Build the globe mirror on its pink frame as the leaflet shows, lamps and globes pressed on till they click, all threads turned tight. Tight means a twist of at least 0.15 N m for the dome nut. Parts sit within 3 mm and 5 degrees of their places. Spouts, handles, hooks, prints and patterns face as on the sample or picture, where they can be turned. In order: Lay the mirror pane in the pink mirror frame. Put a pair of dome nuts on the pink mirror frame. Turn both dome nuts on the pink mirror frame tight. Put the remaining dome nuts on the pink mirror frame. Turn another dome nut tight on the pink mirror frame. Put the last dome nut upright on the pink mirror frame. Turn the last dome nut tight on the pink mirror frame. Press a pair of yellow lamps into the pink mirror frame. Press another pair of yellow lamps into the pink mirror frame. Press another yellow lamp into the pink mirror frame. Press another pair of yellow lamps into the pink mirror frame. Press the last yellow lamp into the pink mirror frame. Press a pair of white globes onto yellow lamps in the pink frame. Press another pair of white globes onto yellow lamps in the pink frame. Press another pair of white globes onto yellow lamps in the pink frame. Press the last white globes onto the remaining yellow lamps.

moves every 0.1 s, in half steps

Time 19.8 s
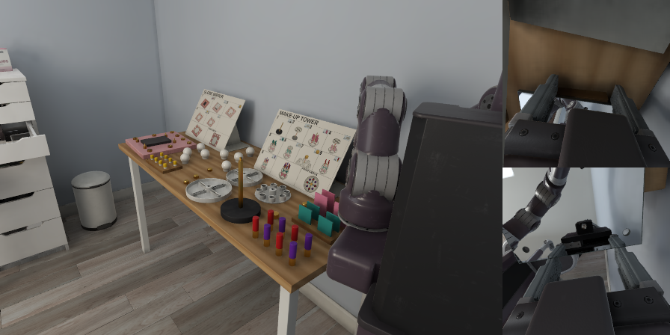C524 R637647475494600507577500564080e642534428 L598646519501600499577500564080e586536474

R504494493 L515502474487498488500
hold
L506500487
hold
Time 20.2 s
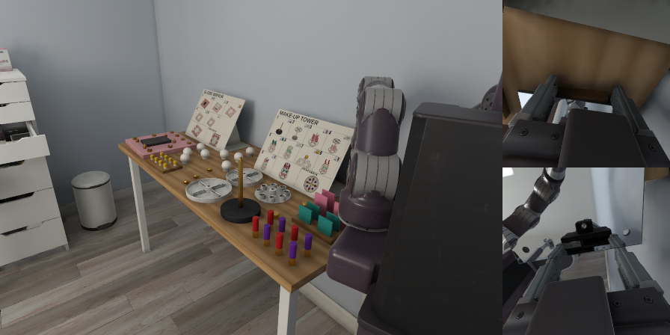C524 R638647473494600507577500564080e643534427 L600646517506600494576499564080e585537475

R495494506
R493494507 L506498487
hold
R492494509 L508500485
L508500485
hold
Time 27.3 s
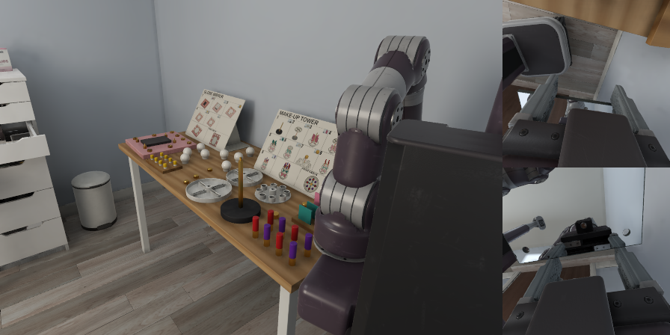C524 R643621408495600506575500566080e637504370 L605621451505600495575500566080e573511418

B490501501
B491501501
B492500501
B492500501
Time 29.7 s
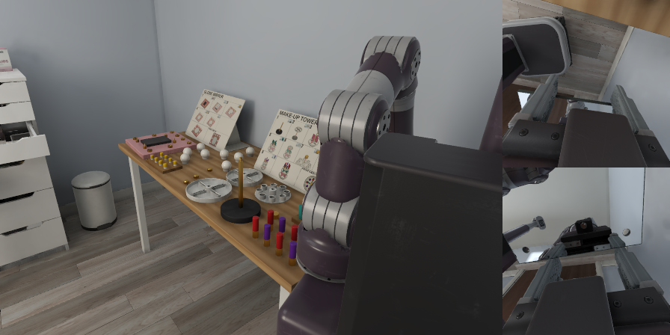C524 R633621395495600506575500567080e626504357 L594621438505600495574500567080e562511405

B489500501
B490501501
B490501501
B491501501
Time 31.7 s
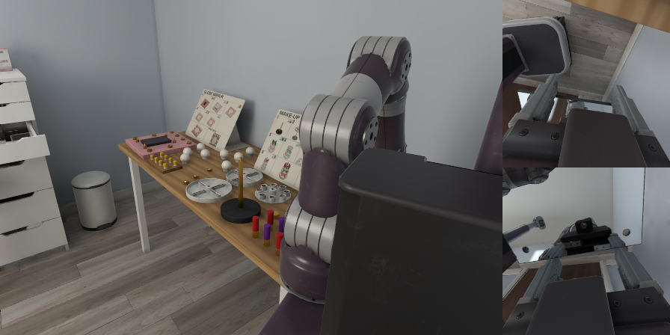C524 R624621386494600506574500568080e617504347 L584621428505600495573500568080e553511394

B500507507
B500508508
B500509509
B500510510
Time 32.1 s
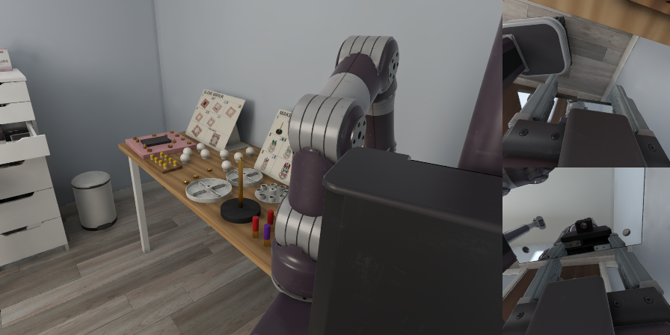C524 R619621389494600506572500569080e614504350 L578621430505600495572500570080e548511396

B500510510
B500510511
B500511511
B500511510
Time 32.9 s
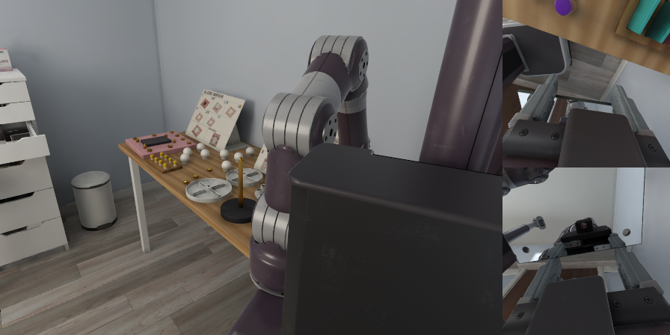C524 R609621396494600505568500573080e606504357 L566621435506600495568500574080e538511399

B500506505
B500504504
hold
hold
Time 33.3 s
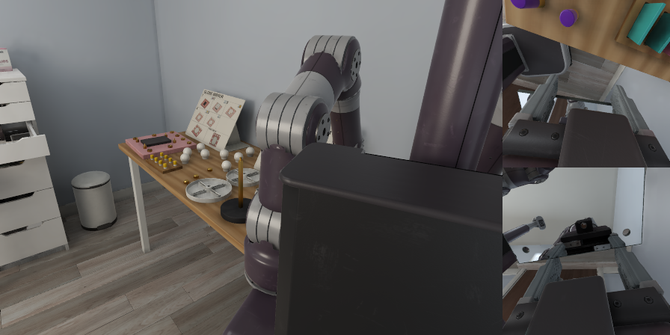C524 R606621398494600505567500574080e604504359 L562621436506600495567500575080e535511400

B500502501
B500503503
B500505505
B500506507
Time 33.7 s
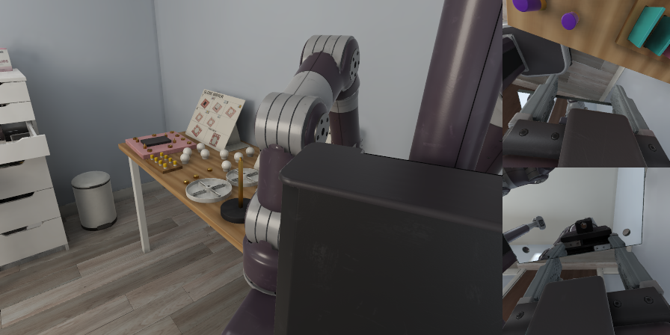C524 R605621398494600505566500575080e603504360 L561621437506600495566500575080e534511400

B500508508
B500509509
B500510509
B500510510
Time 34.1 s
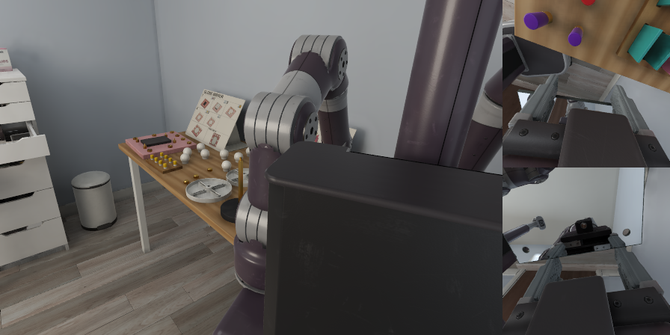C524 R600621401494600505564500576080e599504363 L555621439506600495564500577080e529511401

B500510511
B500510511
B500510510
B499510510
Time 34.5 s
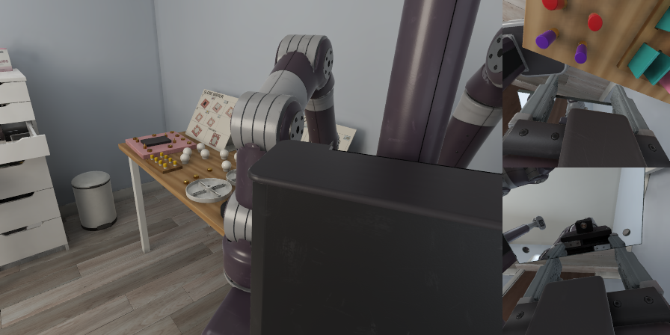C524 R594621404494600505562500578080e594504366 L549621440506600496562500579080e523511402

B499509509
B500508508
B500507506
B500505505
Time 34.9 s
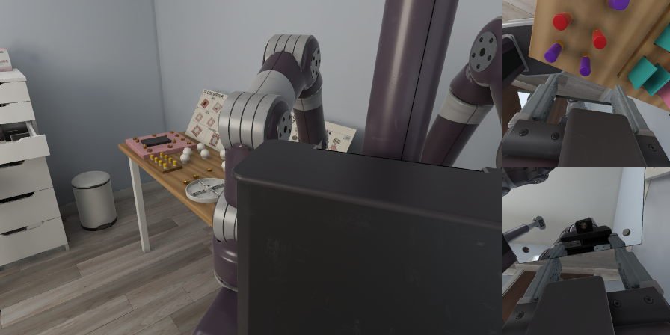C524 R588621407494600505560500580080e590504368 L542621442506600496560500580080e518511403

B500503504
hold
B500501501
B500502501
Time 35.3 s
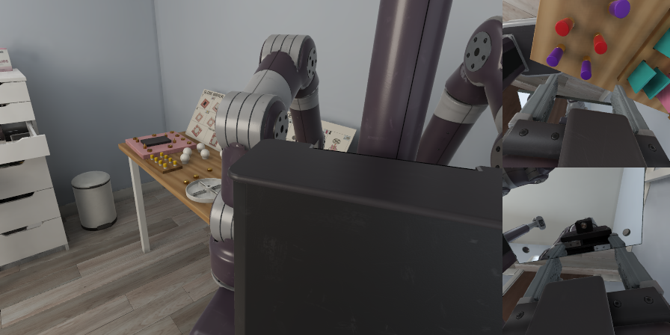C524 R587621408494600505560500580080e589504369 L540621442506600496559500581080e517511403

B500504503
B500505505
B500506507
B500508508
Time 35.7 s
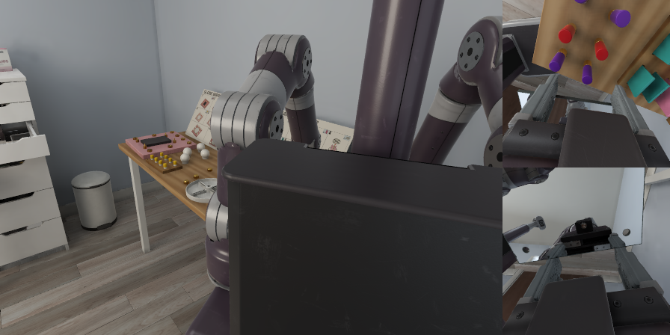C524 R584621409494600504559500581080e586504371 L537621443506600496558500581080e514511404

B500509509
B500510510
B500510511
B500511510
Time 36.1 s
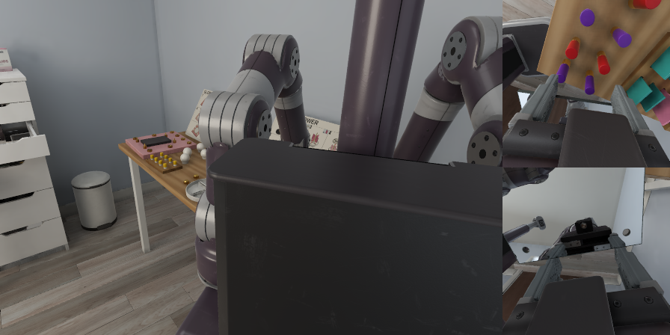C524 R579621412493600504556500583080e582504373 L530621444506600496556500583080e508511404

B500510510
B500510510
B500509510
B500509509
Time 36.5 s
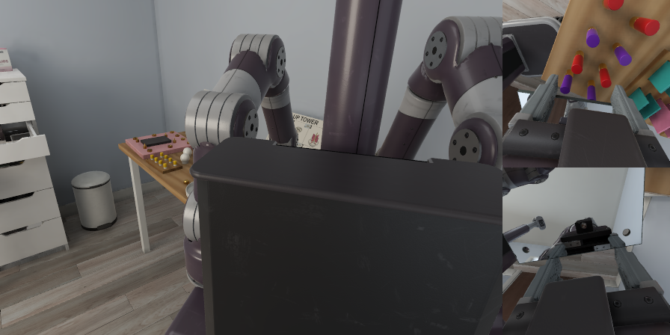C524 R572621415493600504554500584080e577504376 L523621446507600496553500585080e502511405

B500508508
B500507506
B500505505
B500503503
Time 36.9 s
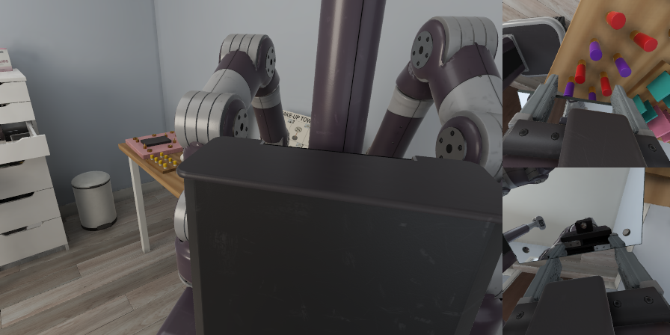C524 R568621416493600504552500585080e573504378 L518621446507600496552500586080e498511405

hold
B500501501
B500502502
B500504504
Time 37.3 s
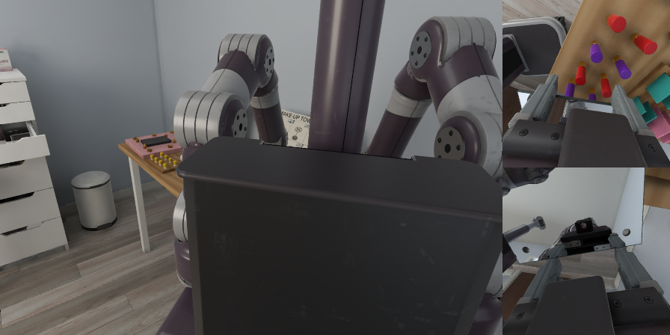C524 R567621417493600504552500586080e572504378 L517621446507600496551500586080e497511405

B500505506
B500507507
B500508508
B500509509
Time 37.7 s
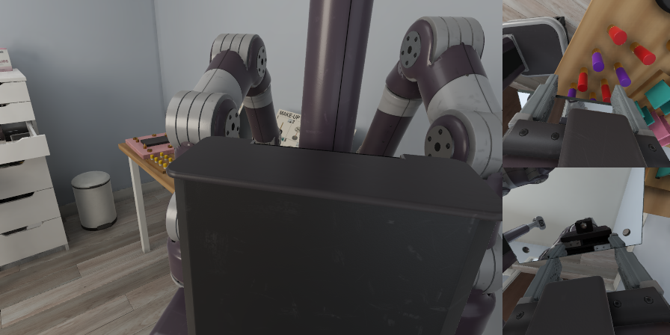C524 R563621418493600504550500587080e569504380 L513621447507600496549500587080e493511405

B500510510
B500510510
B500510511
B499510511
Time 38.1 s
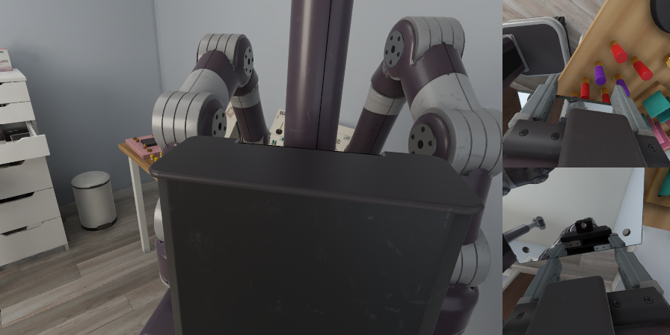C524 R557621420493600504547500588080e564504382 L505621448507600497547500588080e488511405

B499510510
B500510509
B500509509
B500508508
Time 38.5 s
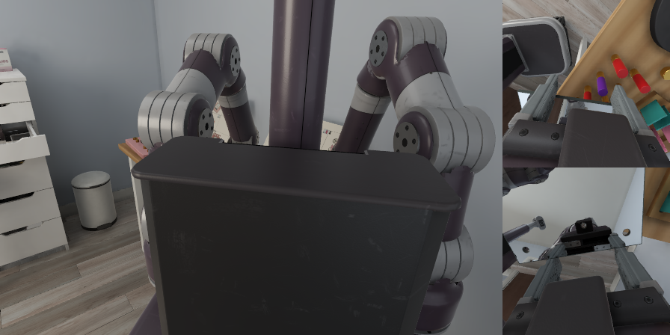C524 R550621422493600503545500589080e559504384 L498621448507600497544500590080e482511405

B500506506
B500504504
B500502503
hold
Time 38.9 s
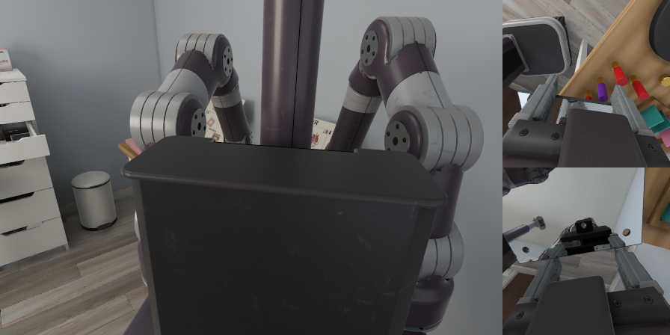C524 R547621423493600503543500590080e556504385 L495621448507600497543500590080e479511405

B500501501
B500503502
B500504504
B500506506
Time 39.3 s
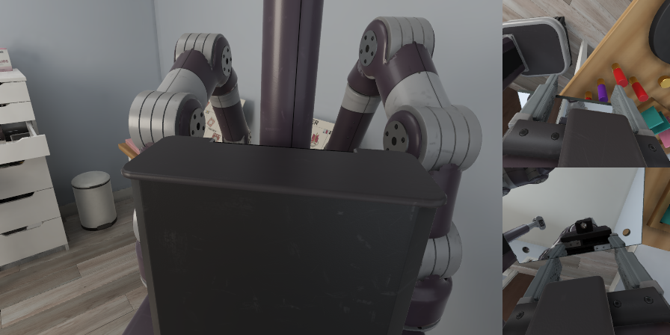C524 R546621423493600503543500590080e555504386 L494621448507600497542500591080e478511405

B500507507
B500508508
B500509509
B500510510
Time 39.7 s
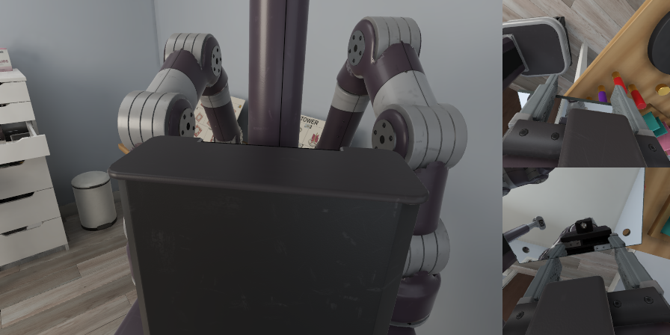C524 R542621424493600503541500591080e551504387 L489621448507600497541500591080e473511405

B500511511
B500510511
B500510510
B500510510
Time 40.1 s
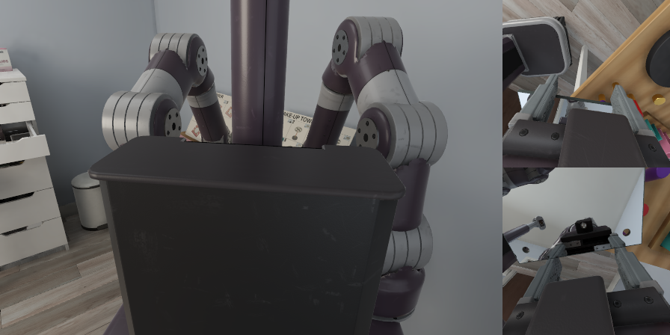C524 R534621426493600503538500593080e545504389 L480621448507600497537500593080e467511404

B500510509
B500508508
B500507507
B500506506
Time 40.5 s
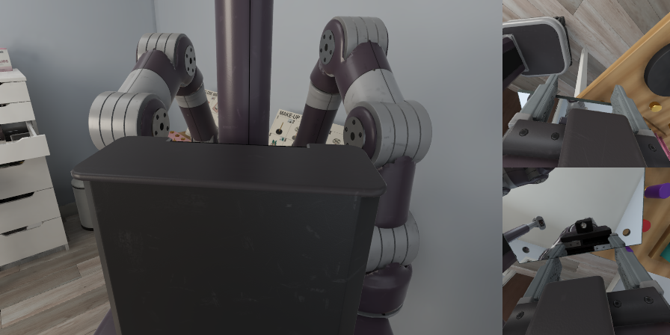C524 R528621427493600503536500593080e540504391 L474621448507600498535500594080e462511404

B500504505
B500502503
hold
B500501501
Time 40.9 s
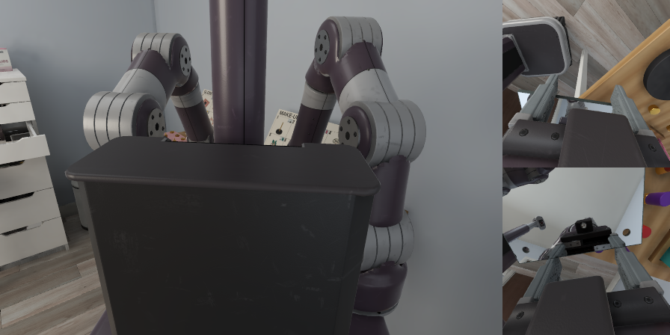C524 R527621428493600503535500594080e539504391 L472621448507600498534500594080e460511403

B500503502
B500505504
B500506506
B500507508
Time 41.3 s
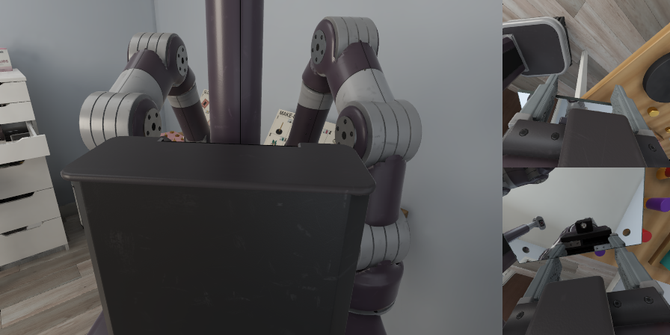C524 R524621428493600503534500594080e537504392 L469621447507600498533500594080e458511403

B500508509
B500509509
B500510510
B500511510
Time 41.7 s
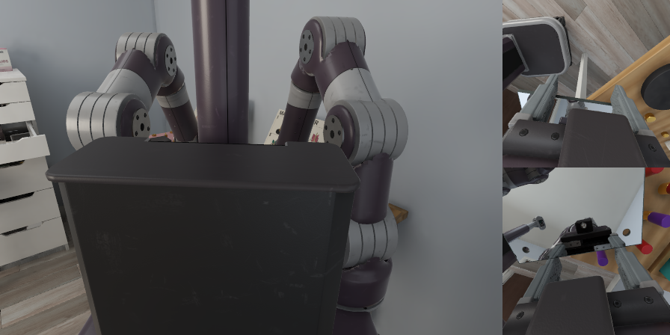C524 R518621429492600502531500595080e532504393 L463621447507600498531500595080e453511402

B500511511
B500510511
B499510510
B499509509
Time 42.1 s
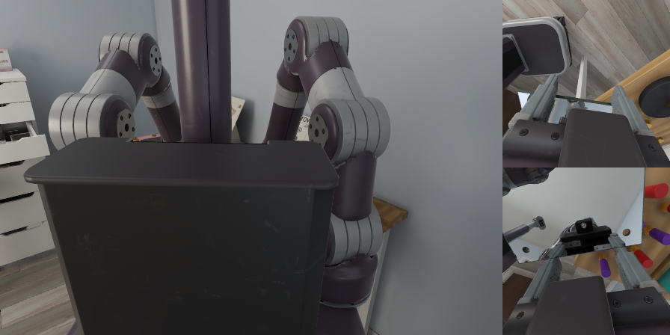C524 R512621430493600502528500596080e526504394 L456621446507600498528500596080e446511401

B500508508
B500507507
B500506506
B500504504
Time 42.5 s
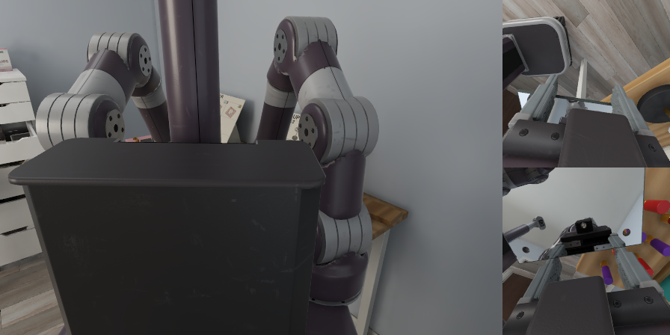C524 R506621430492600502526500597080e522504395 L450621445507600498526500597080e442511400

hold
B500501501
B500501502
B500503503
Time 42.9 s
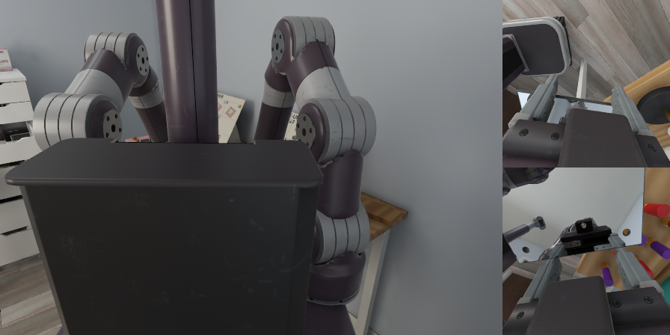C524 R505621430492600502526500597080e521504395 L449621445507600498525500597080e441511400

B500505504
B500506506
B500507508
B500509509
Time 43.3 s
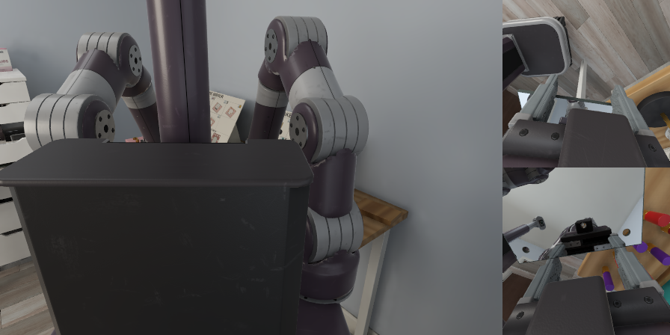C524 R501621431492600502524500597080e518504396 L445621444507600498523500597080e438511399

B500510509
B500510510
B500510511
B500511511
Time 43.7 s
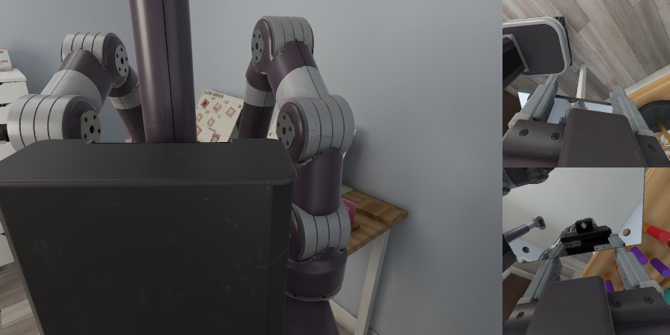C524 R495621431492600502521500598080e512504397 L438621443508600499520500598080e432511398

B500511510
B500510510
B500509509
B500507508
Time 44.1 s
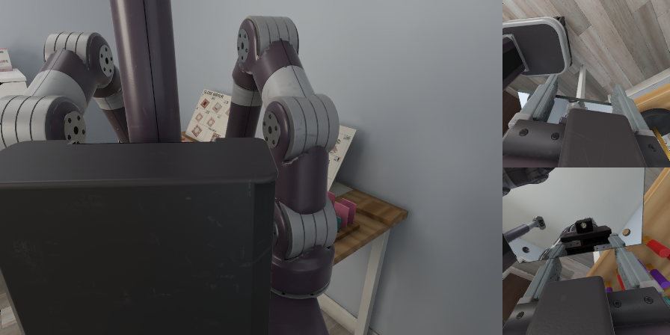C524 R488621431492600501518500598080e506504397 L431621441508600499518500598080e427511396

B500506507
B500505506
B500504504
hold
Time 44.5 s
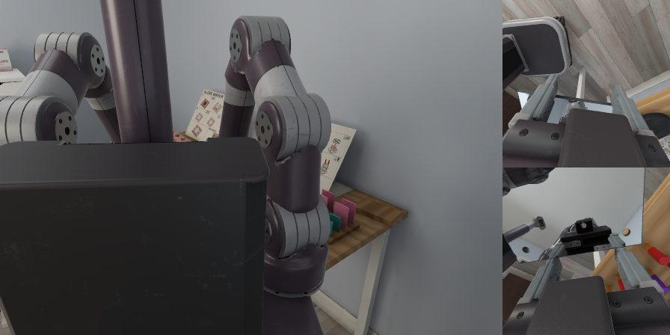C524 R485621431492600501517500599080e503504397 L427621441508600499516500599080e424511395

B500501501
B500502502
B500504504
B500506506
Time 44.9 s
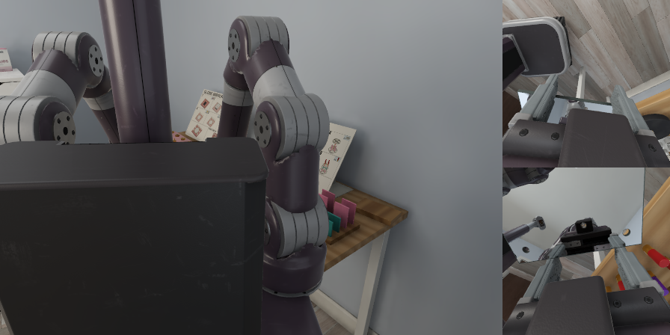C524 R483621431492600501516500599080e502504398 L426621440507600499515500599080e422511394

B500508507
B500509508
B500509510
B500510511
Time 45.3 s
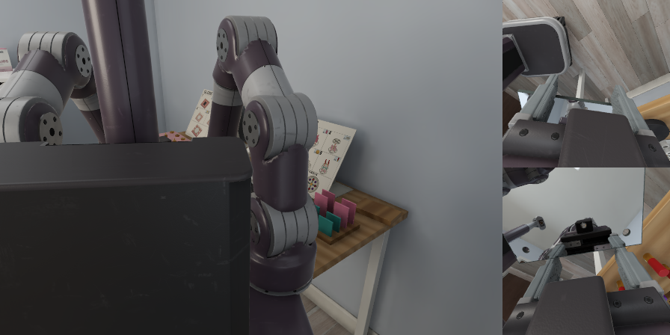C524 R477621431492600501513500599080e497504398 L420621438508600499513500599080e418511393

B500510510
B500510509
B500509509
B500508508
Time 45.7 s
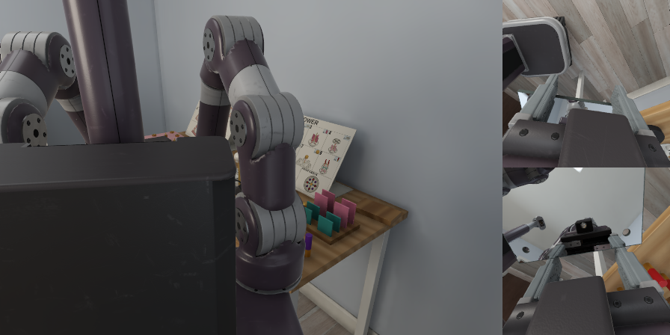C524 R471621431492600501511500599080e492504398 L413621436508600500510500599080e412511391

B499506506
B499504504
hold
B501500501
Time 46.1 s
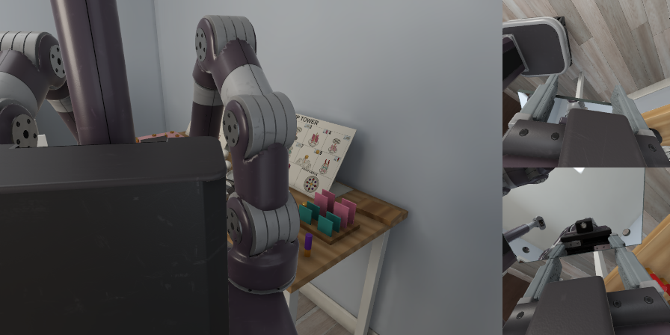C524 R468621430492600501509500600080e489504398 L410621435508600500509500600080e410511390

B502500500
B504501500
B505501501
B506501501
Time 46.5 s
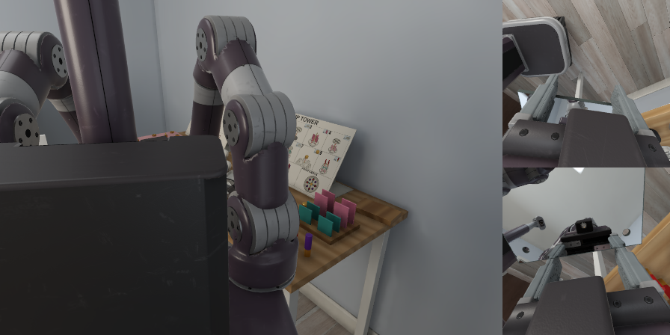C524 R467621431492600501509500600080e489504399 L409621437508600500509500600080e409511391

B507501501
B509502501
B510502501
B510502501
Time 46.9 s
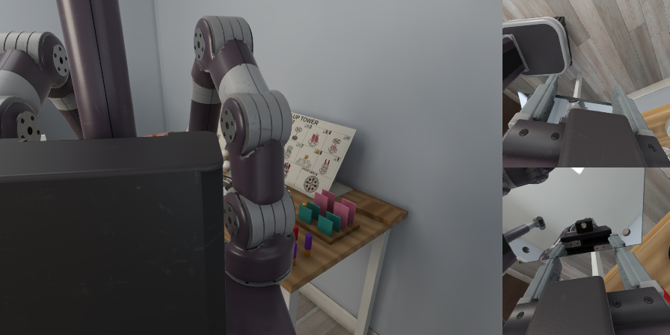C524 R466621435492600501509500600080e487504403 L408621440508600500508500600080e408511394

B510502501
B510502501
B510502501
B510502501
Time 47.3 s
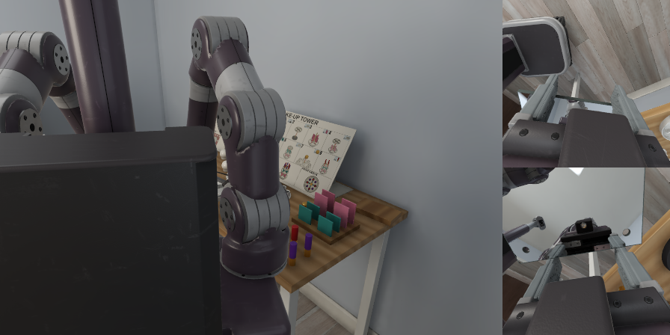C524 R464621438492600501509500600080e485504407 L406621443508600500508500600080e406511398

B509502501
B508502501
B507502501
B506501501
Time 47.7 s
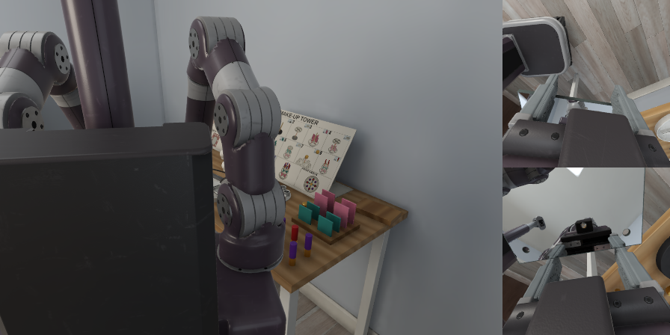C524 R462621442492600500508500600080e484504410 L404621447508600500508500600080e405511401

B505501501
B504501500
hold
hold
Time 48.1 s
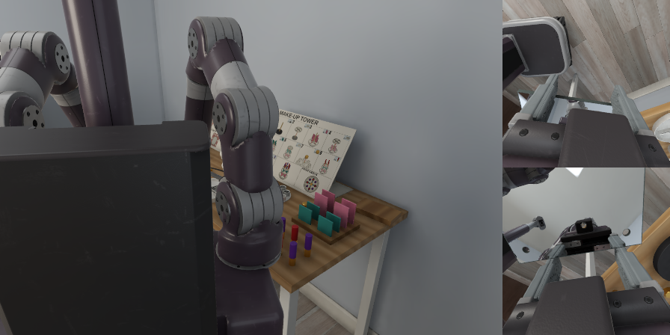C524 R461621444492600500508500600080e483504412 L403621448508600500508500600080e404511402

B501500501
B503500501
B505501501
B506502500
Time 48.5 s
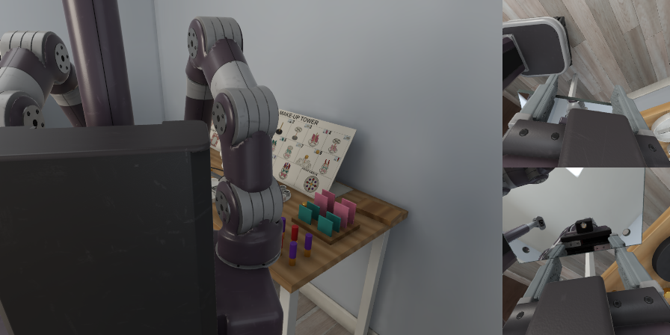C524 R461621445492600501508500600080e483504413 L403621449508600500507500600080e403511403

B507502501
B508502501
B510502501
B510502501
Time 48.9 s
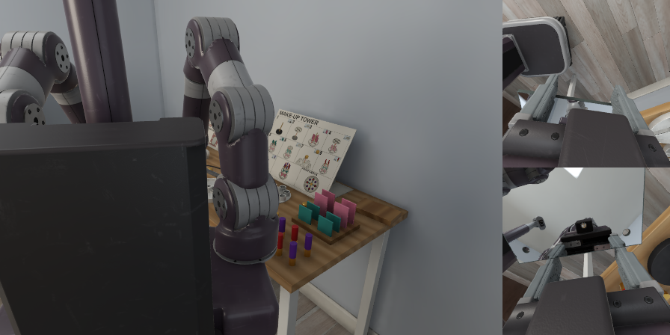C524 R459621448492600501508500600080e481504416 L401621452508600500507500600080e402511406

B510502501
B510502501
B511502501
B510502501
